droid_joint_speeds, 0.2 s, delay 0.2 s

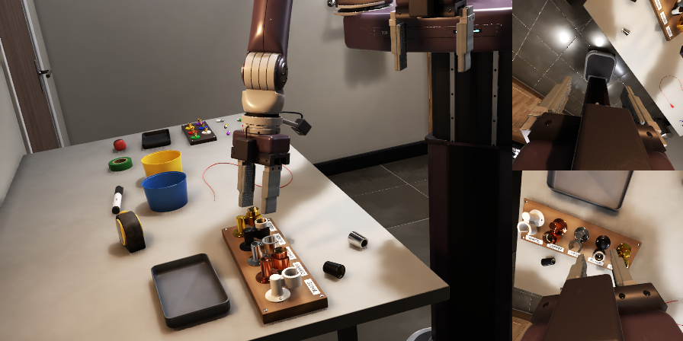R joints -5 47 40 67 -15 11 27, 542 -156 994, 25 -3 -97, -12 -99 0, 46. L joints -22 15 9 127 0 29 22, 341 78 1197, 0 0 -100, 0 -100 0, 94. Torso joints 935. Camera 1222 435 1394, -71 -61 -35, -61 78 -13

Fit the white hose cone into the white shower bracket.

[0.00, 0.22, -0.02, -0.16, -0.02, -0.02, 0.02, 0.60, 0.00, 0.00, 0.00, 0.00, 0.00, 0.00, 0.00, 0.00, 0.000]
